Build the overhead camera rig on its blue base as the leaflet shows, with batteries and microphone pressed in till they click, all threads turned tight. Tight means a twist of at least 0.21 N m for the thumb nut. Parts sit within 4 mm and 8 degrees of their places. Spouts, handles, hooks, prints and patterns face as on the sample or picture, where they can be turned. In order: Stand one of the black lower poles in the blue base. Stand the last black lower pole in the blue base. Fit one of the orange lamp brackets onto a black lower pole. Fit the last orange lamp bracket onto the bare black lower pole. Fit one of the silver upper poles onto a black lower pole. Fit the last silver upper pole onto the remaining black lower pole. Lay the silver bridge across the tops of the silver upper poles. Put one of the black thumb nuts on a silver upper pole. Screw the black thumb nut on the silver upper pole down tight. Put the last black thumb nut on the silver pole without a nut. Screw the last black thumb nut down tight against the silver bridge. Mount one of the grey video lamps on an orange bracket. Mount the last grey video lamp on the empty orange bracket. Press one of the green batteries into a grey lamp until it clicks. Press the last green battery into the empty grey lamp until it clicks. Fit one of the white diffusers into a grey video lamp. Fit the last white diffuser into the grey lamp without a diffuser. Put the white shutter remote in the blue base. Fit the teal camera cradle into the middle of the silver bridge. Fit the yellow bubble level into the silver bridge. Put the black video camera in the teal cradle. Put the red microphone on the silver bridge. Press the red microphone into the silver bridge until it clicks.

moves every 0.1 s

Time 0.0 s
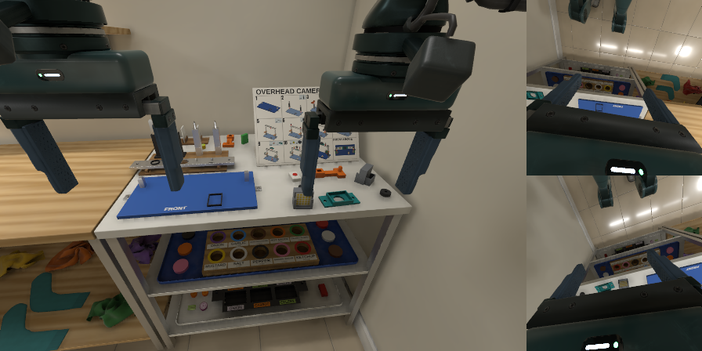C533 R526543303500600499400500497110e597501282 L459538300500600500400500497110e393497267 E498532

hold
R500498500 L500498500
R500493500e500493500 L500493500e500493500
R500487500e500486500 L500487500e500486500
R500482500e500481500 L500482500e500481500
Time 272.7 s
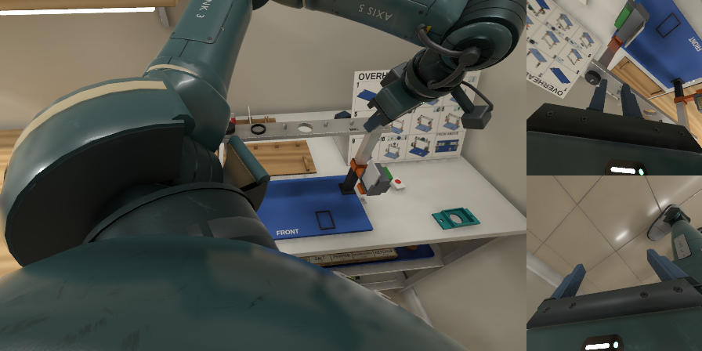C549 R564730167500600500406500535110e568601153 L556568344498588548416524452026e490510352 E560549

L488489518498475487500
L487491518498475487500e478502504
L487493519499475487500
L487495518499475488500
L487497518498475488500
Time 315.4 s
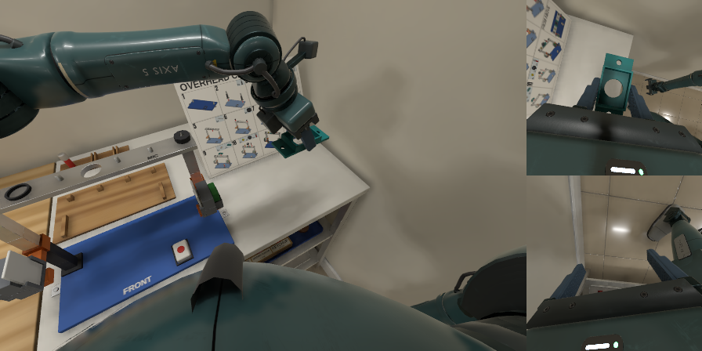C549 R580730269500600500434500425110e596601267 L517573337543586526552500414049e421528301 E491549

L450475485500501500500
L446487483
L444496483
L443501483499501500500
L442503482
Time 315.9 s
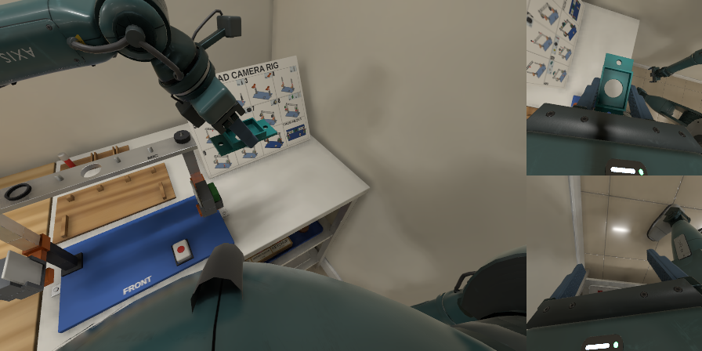C549 R580730269500600500434500425110e596601267 L488565328544586526551500414049e394528287 E491549

L442502482e455506458
L442502482500501501500
L442502482
L442502483
L443502483
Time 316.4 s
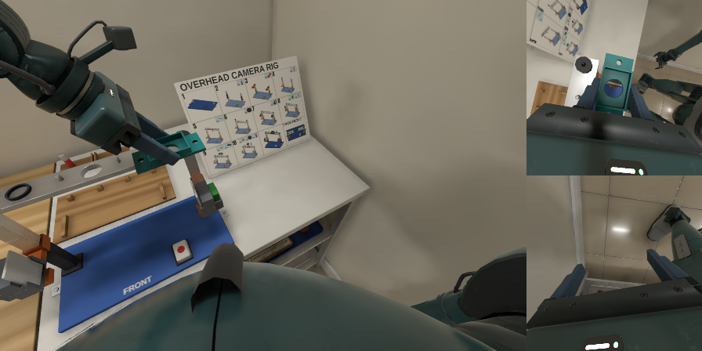C549 R580730269500600500434500425110e596601267 L456565318544586526550500413049e372533261 E491549

L443502482499501500500
L444501483
L448499485
L456499487
L471503491
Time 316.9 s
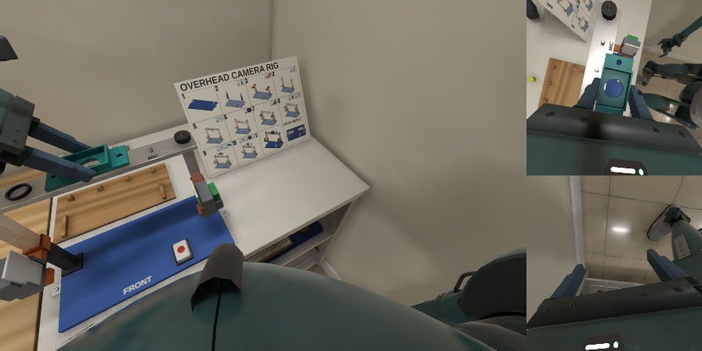C549 R580730269500600500434500425110e596601267 L428565310544586525549500413049e363537235 E491549

L486507496
L495507499
hold
hold
L500500500
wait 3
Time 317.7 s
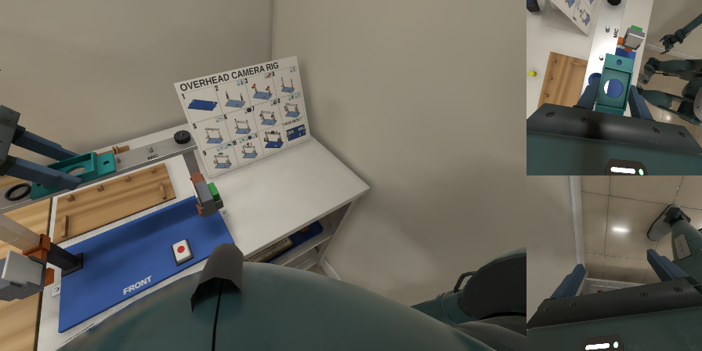C549 R580730269500600500434500425110e596601267 L424567309544586525549500413049e363538231 E491549

L497501509500501500500
L494502518
L494504519500501501500
L495504515
L497505509
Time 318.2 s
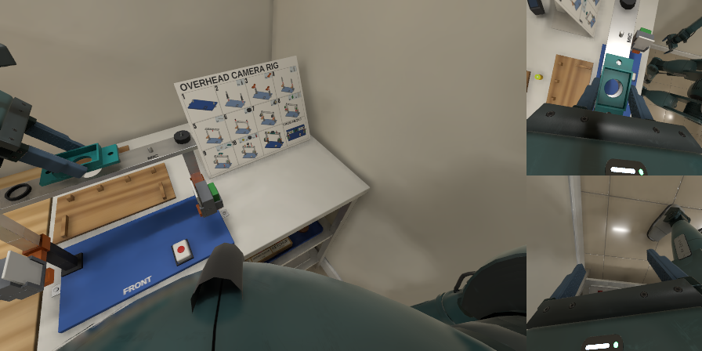C549 R580730269500600500434500425110e596601267 L421569316544587524548500412049e364538237 E491549

L499507504
L500508501
L500508500
L500508500
L500507500
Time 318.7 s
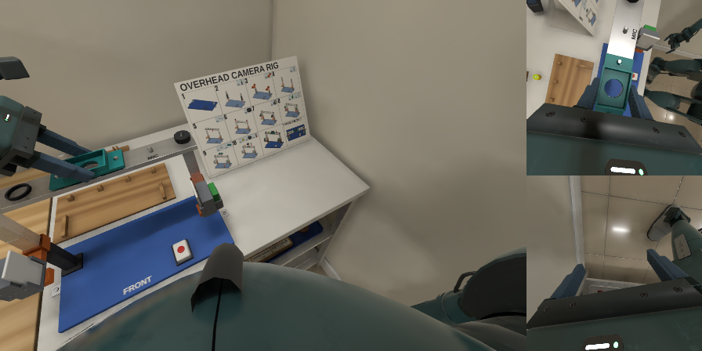C549 R580730269500600500434500425110e596601267 L421573317544587524548500412049e364539237 E491549

hold
hold
L500501500499500500515
hold
hold
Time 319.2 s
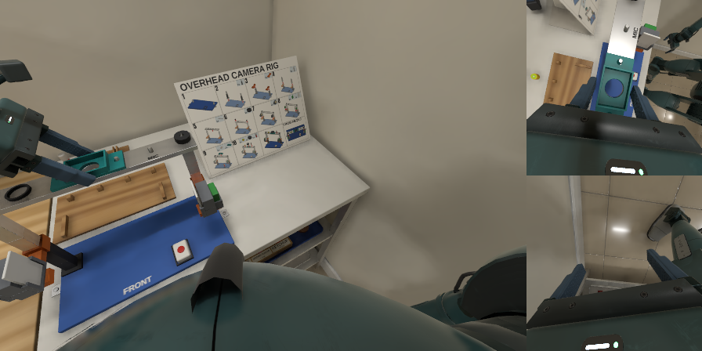C549 R580730269500600500434500425110e596601267 L421574317544587523548499412064e364539237 E491549

L500500500
L499499500
L496492498
L493484496
L490480494
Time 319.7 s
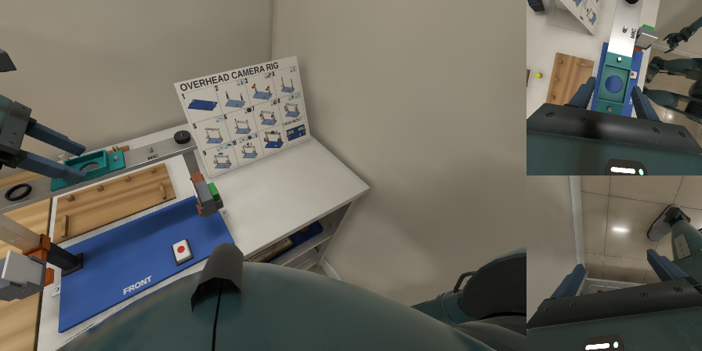C549 R580730269500600500434500425110e596601267 L419569316544587523548500412064e364539236 E491549

L486479495500499500500
L475482499500495501500
L465488504499491501500
L455497511498488501500
L448508516498485502483e501499496
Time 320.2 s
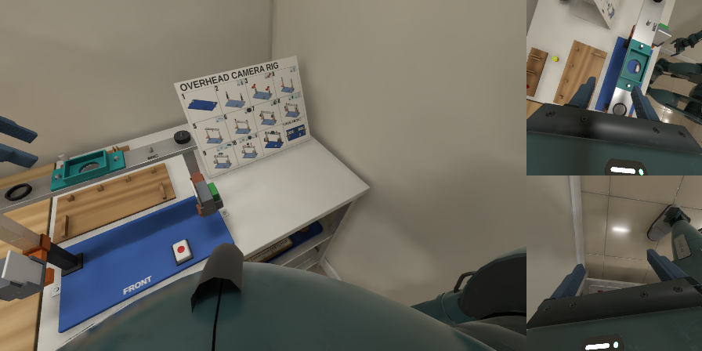C549 R580730269500600500434500425110e596601267 L401564318538588528560499420064e363538233 E491549

L446517518498482502500e500499496
L447521518499481502500
L450528517499480502500
L454535515500479501500
L459542513501479501500
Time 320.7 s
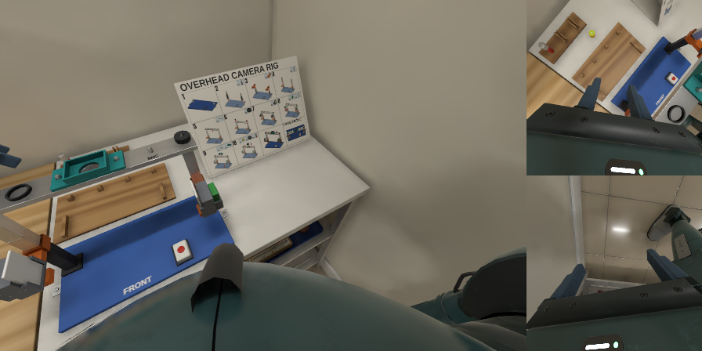C549 R580730269500600500434500425110e596601267 L376576327526589537583499445047e363539231 E491549

L462546512501479501500
L464547511501480500500
L466547511502480500500
L466548510503481500500
L467547510503483500500
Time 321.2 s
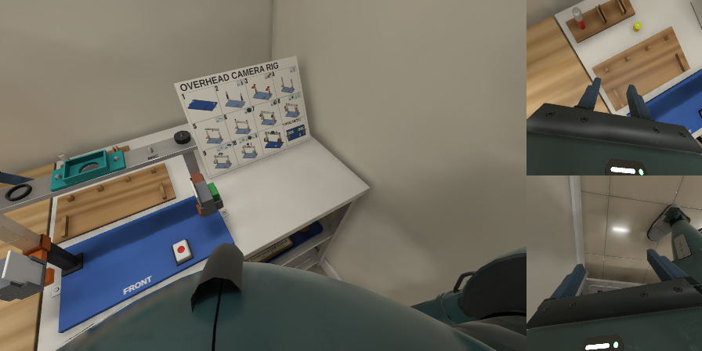C549 R580730269500600500434500425110e596601267 L354604333509588547598500482047e363543233 E491549

L470543509503486500500
L475536508502489500500
L482527506502492500500e502505513
L489518504501495500500
L495507502
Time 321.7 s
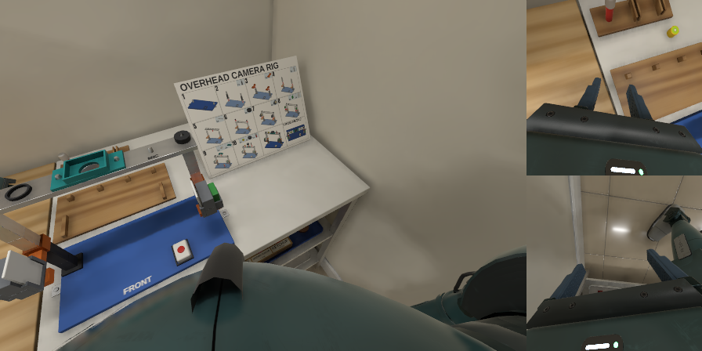C549 R580730269500600500434500425110e596601267 L343619336501587550600500498047e364547240 E491549

L499503500
hold
hold
hold
B498504494
B494509483
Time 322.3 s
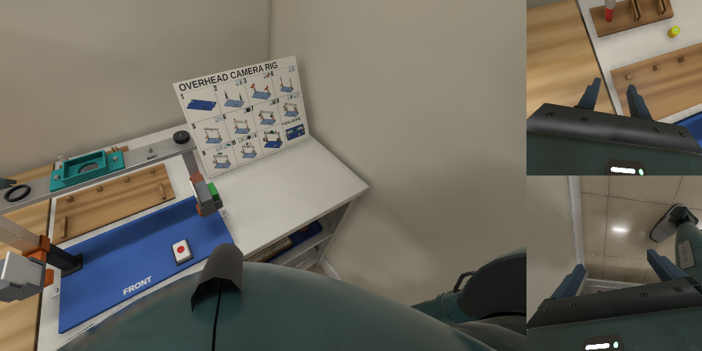C549 R580730269500600500434500425110e595601268 L343620336501587550600500498047e365547240 E491549

B490516472
B487522461
B484527452
B481530445
B480533440
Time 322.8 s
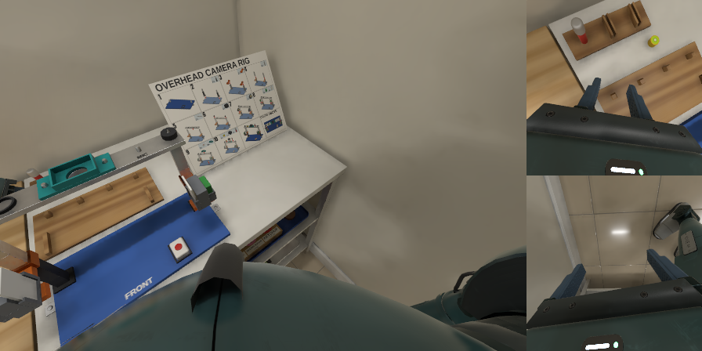C549 R580730269500600500434500425110e596601271 L343620336501587550600500498047e366547239 E491549

B479535437
B479536436
B480535438
B481533441
B483529447
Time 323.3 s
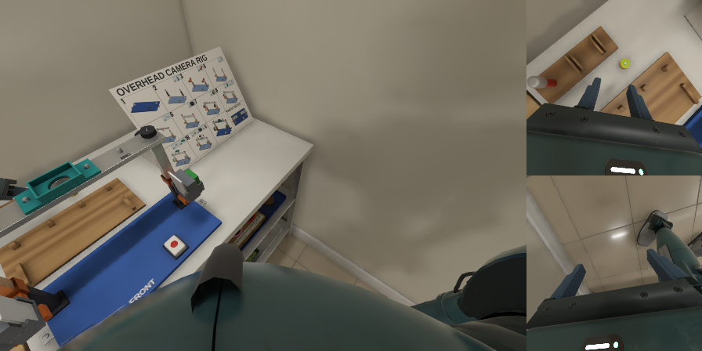C549 R580730269500600500434500425110e596601267 L343620336501587550600500498047e365547241 E491549

B485524455
B488519465
B492513476
B496507487
hold
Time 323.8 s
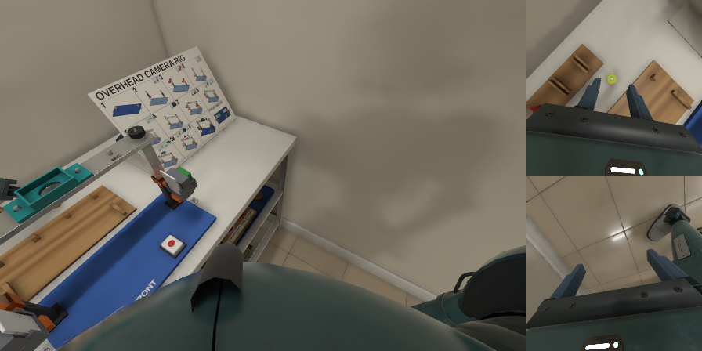C549 R581730269500600500434500425110e596601267 L343620336501587550600500498047e365547241 E491549

hold
hold
hold
hold
E508500
E530500
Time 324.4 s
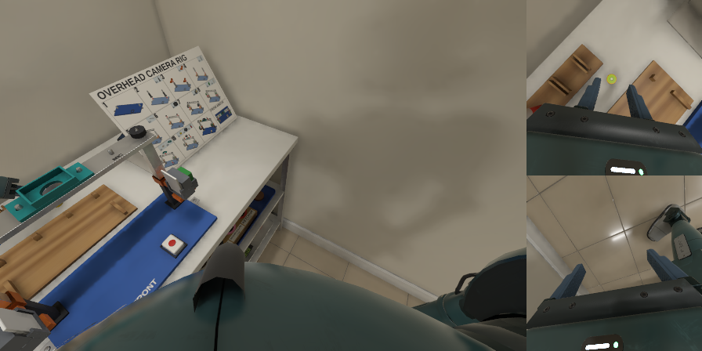C549 R581730268500600500432500426110e596601266 L345620339502587550600500496047e365547243 E492549

E563500
E596500
E620500
E630500
E626500
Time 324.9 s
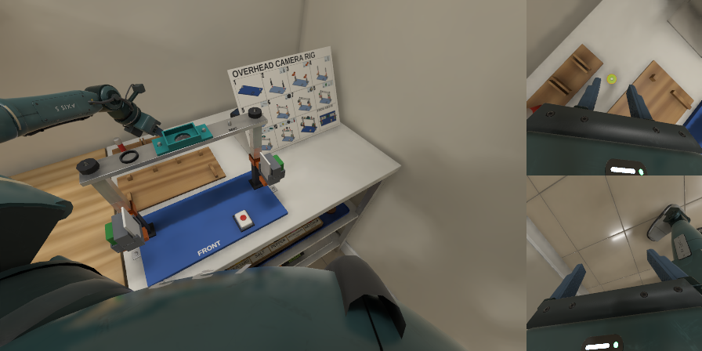C549 R588730218500600500404500473110e600601208 L426620403528587541583500444047e392547312 E524549

E606500
E573500
hold
hold
hold
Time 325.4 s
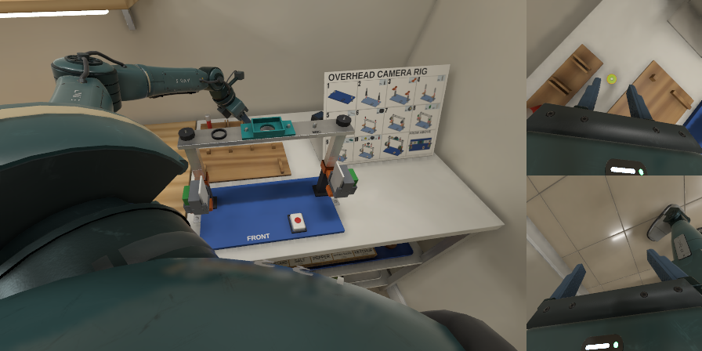C549 R580730190500600500400500505110e588601177 L484620417540587530561500421047e423547341 E543549

hold
hold
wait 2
L495502492
L491506485
L495515490500499500500
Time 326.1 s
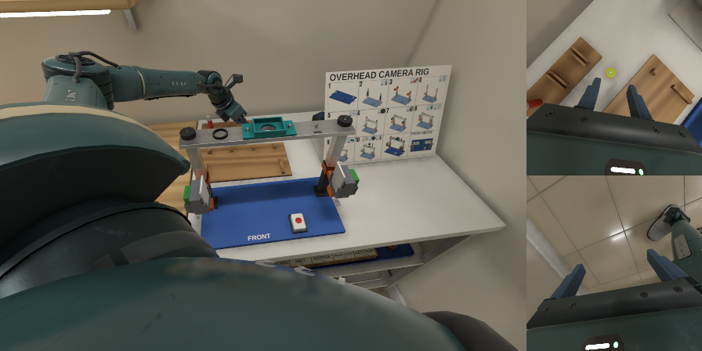C549 R580730190500600500400500505110e588601177 L483622414540587530561500420047e420547339 E543549

L503523499
L508522504
L507516505
L503508503
L501502501
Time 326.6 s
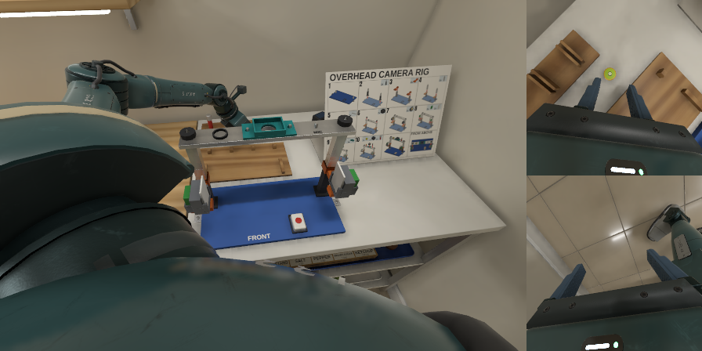C549 R580730190500600500400500505110e588601177 L485630415540587530561500421047e425551341 E543549

hold
hold
hold
L502502508
L505505515501500501500
L507512513
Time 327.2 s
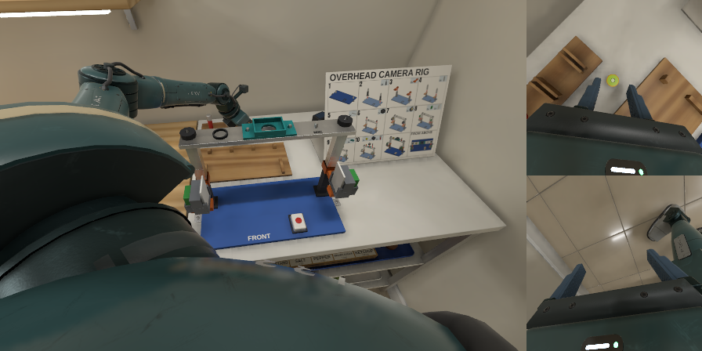C549 R580730190500600500400500505110e588601177 L487632419539587531561501421047e428552343 E543549

L507516509
L506514506
L505509503
L502504501
L500501501
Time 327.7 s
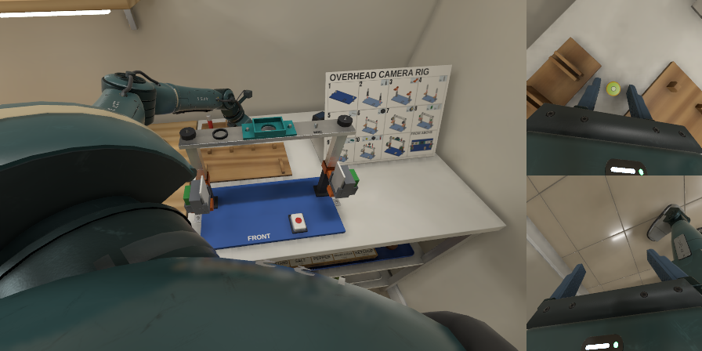C549 R580730190500600500400500505110e588601177 L489637421539587531561501421047e434556344 E543549

hold
L500500500500501500460
L500500500500501500460
L500500500500500500460
L500500500500500500467
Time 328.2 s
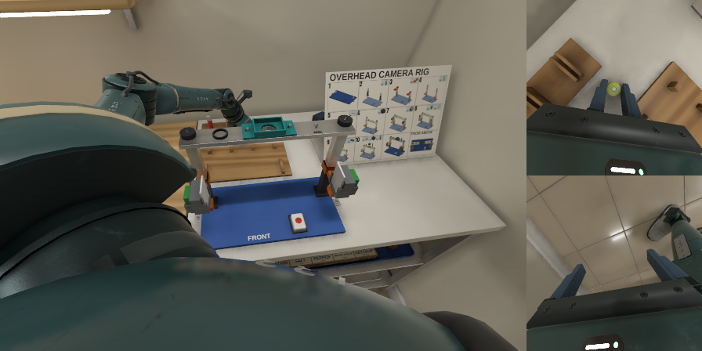C549 R580730190500600500400500505110e588601177 L489637421539587531561501420024e435556344 E543549

hold
hold
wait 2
L500492500
L500484499
L499476496
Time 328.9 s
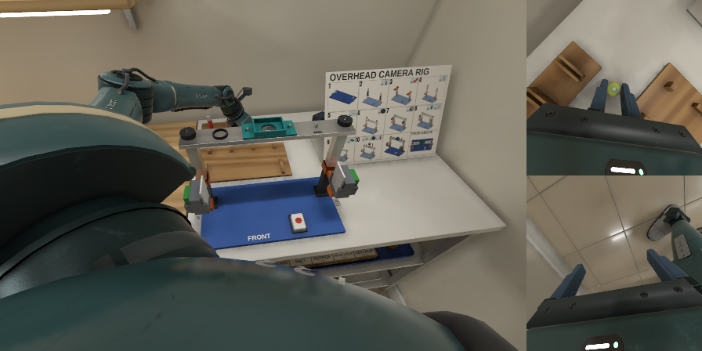C549 R580730190500600500400500505110e588601177 L489634421539587531560501420023e433555344 E543549

L499472491
L496471480
L494472468
L494476465
L495481469
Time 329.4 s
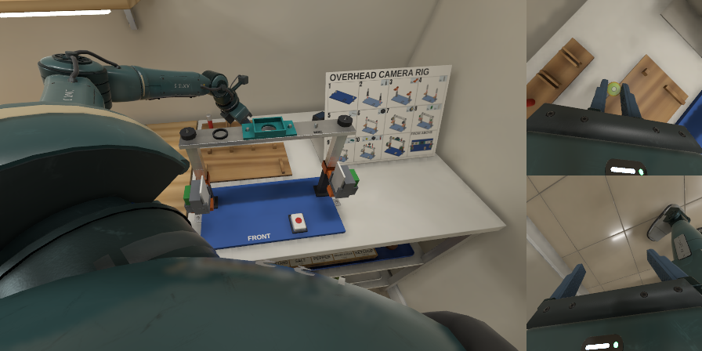C549 R580730190500600500400500505110e588601177 L487619409539587531560501420023e418546338 E543549

L497487477
L498491485
L499496492
hold
hold
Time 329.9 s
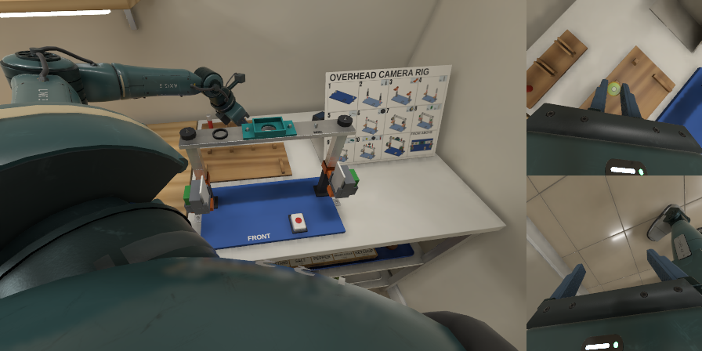C549 R580730190500600500400500505110e588601177 L486615401539587531560501420023e412544334 E543549

hold
B498498501
B494494503
B491491504
B493493503
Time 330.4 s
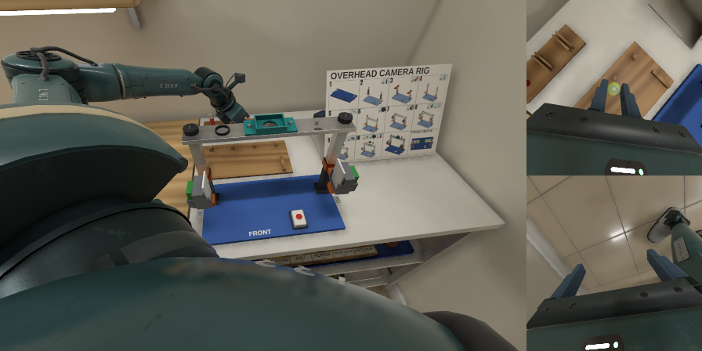C549 R580730190500600500400500505110e588601178 L486614401539587531560501420023e412544335 E543549

hold
hold
hold
hold
hold
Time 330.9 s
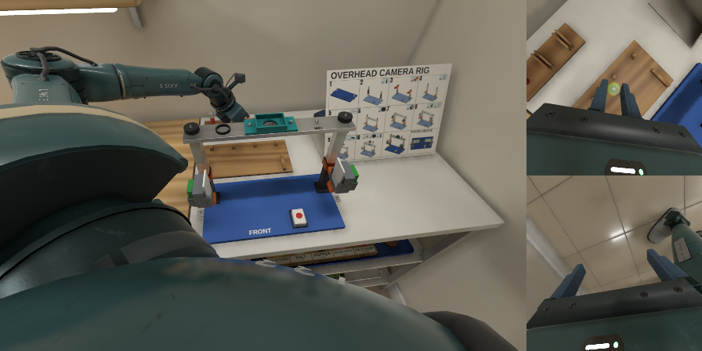C549 R580730190500600500400500505110e588601177 L486615401539587531560501420023e412544334 E543549

hold
L499491492500504501500
L498480483499508502500
L497468473499514502500
L496459465498521502500
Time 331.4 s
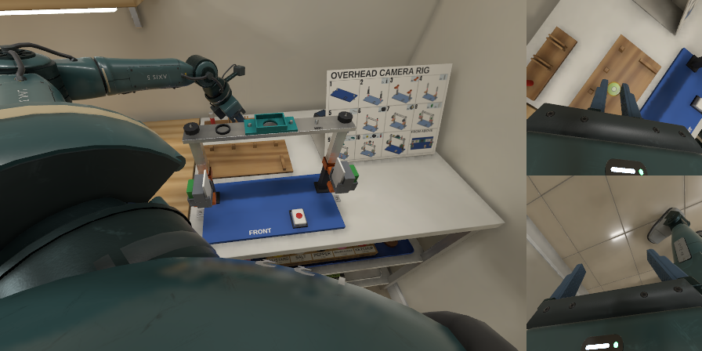C549 R580730190500600500400500505110e588601177 L484604392541588523547502412023e408542330 E543549

L495455459498526503500
L495455457498529502500
L495456455498531501500
L495458453498531499500
L495461452498529498500
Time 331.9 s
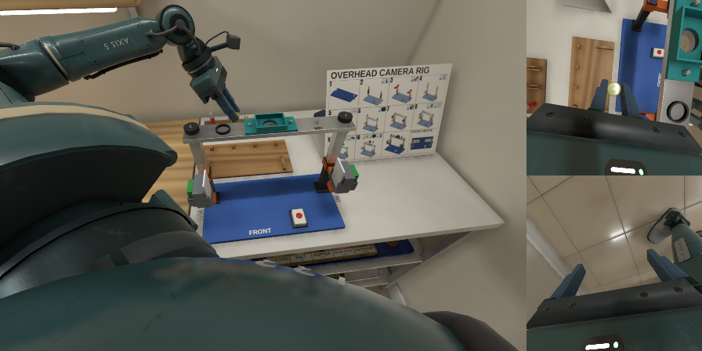C549 R580730190500600500400500505110e588601177 L482582371545589500499500400023e399539322 E543549

L494464452498527497500
L494469454499523497500e490502488
L495474460499518497500e491505490
L497487472499512498500
L498499485499506499500
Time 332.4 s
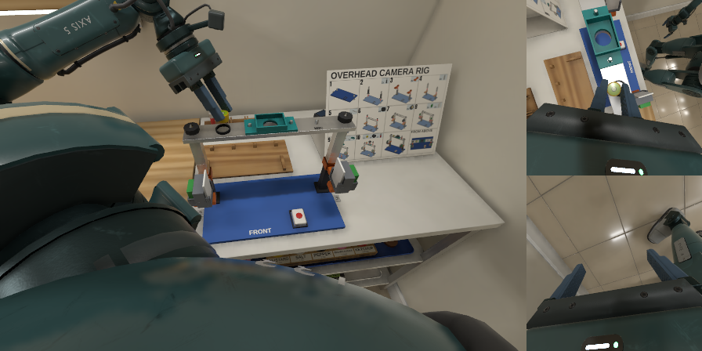C549 R580730190500600500400500505110e588601177 L479568349546587482463500407023e395540316 E543549

L499502494499502499500
L500501498
hold
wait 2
L500502497
L500505494
